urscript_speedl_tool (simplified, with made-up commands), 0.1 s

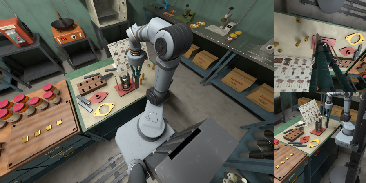R -5 516 486, 1 100 2, -5 2 -100, 20. Base. Camera 746, 0 83 55, 100 0 0

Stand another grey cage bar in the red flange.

speedl(in_tool([-0.160, 0.059, -0.019, -0.04, 0.02, 0.42]), a=5)
rq_move(236)
set_base([0.000, 0.000, 0.00])
